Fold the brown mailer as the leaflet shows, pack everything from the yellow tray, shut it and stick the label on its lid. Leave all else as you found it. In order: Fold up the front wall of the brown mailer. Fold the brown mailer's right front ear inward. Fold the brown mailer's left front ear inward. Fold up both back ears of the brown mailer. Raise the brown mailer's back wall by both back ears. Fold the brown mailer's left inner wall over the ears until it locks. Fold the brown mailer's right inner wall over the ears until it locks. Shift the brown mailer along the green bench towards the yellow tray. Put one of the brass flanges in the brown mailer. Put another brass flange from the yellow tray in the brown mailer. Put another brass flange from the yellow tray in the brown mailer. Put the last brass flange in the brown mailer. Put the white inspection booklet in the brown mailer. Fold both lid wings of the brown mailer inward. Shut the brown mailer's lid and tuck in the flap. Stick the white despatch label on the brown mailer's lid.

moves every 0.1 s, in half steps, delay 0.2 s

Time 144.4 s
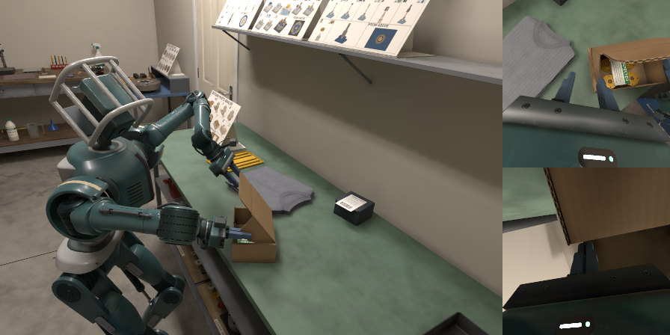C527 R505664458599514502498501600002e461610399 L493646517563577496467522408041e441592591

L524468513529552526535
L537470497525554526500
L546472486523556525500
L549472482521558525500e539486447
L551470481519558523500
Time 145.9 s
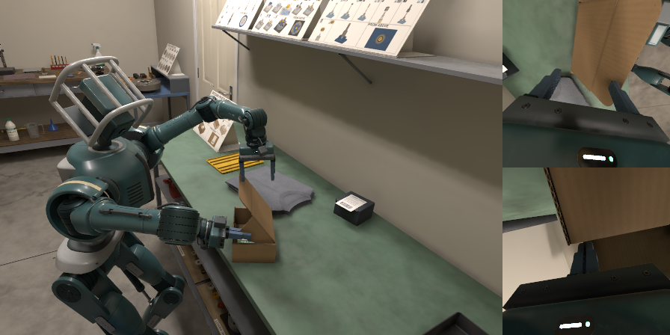C527 R505664458599514502498501600002e461610399 L508631490509600501400509501089e460587550

L468562500500500500490
L476554501500500500500
L484540502498500498500
R502496500 L494522501
hold
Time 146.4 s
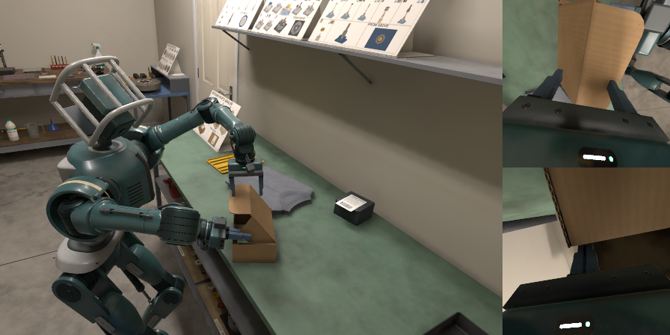C527 R505665458599514503497501600002e461611399 L499644487509600501400509501079e461589554

hold
hold
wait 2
L496516501500500498490
L496530501501500496484
L510540501501500492500
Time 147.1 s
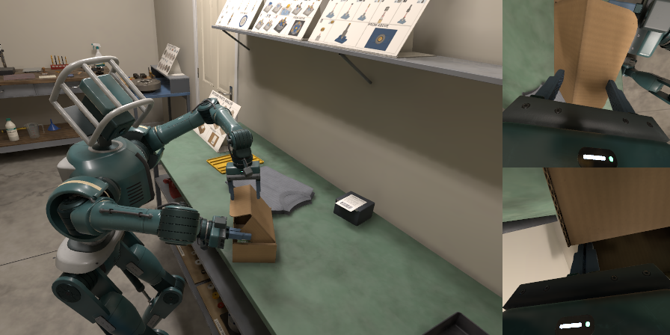C527 R505664458599515502497501600002e461610399 L498647487510599500401510501078e461590555

L528540502500500486479
L534544503502500484500
L532542504502500486500
L520534503
L508522503502500502516
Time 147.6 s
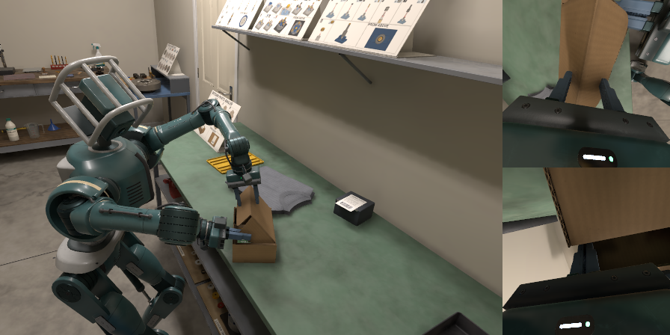C527 R505665458599515502498501600002e461611399 L503653487523597500403523500049e462592556

L485504504503500510500
R500498500498502498518 L469486504502500514500
L462464501500500514500
R494500497 L460454499500500514500e488476502
R460494495e500524488 L472466500
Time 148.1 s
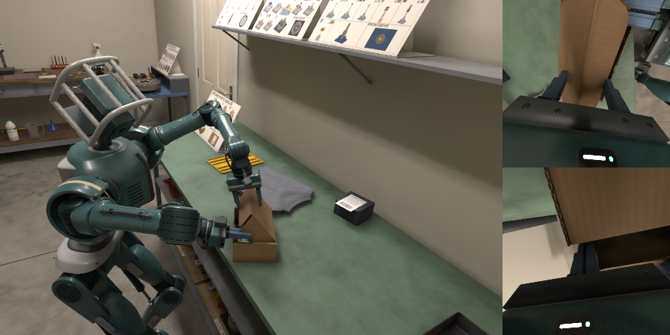C527 R505664459599514502497501600002e461610399 L502655487520598501402520500067e462592556

R425490490e500534482
R436494469e488536456
R472498450504500503485e466534421
R503506460516494516500e447526402
R520512483530490532500e440506409 L502500500
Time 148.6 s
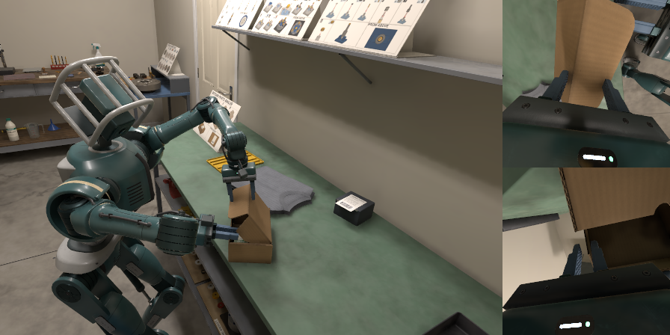C527 R493662456599514502498502600020e460616394 L496648487514599501401514500065e460589556

R527514498537488539500
R528514502539486542500
R526514503539484542500
R524512503539484542500
R524508503537486539500e458484468
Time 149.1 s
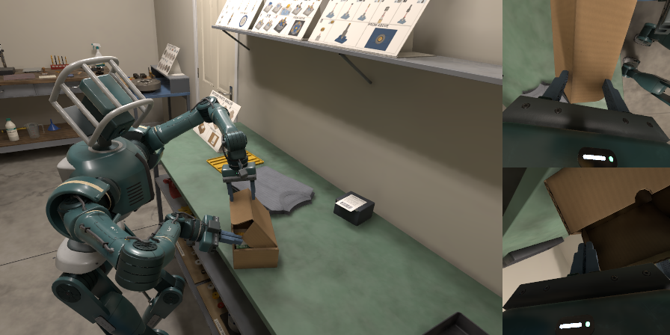C527 R498664451591537517492475596002e445617372 L496648487514599501401514500064e460589556

R516502502523492523500e478488485
Re491496493
hold
hold
L500500500500500500500
